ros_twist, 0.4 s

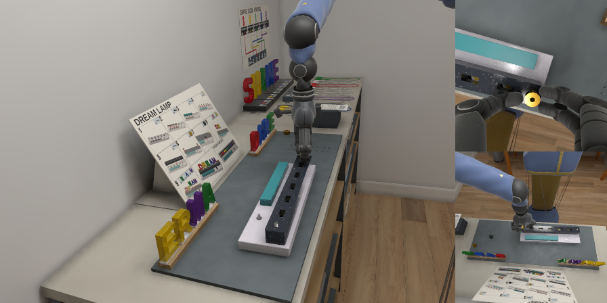R 565 -163 937, -1 0 -100, 23 -97 0, 25, tips 0 -25 159, 15 23 160, -15 23 160. Base. Camera 372 836 1392, 37 -84 -39, -92 -37 -9

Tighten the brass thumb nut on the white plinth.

twist: {linear: {x: -0.004, y: -0.003, z: -0.001}, angular: {x: 0.02, y: 0.01, z: 1.79}}
gripper: {position: 0.023}
thumb: {thumb_x: 0.000, thumb_y: 0.006, thumb_z: 0.000}
index: {index_x: 0.000, index_y: -0.007, index_z: 0.000}
middle: {middle_x: 0.000, middle_y: -0.006, middle_z: 0.000}
cmd_vel: {linear: {x: 0.000, y: 0.000}, angular: {z: 0.000}}
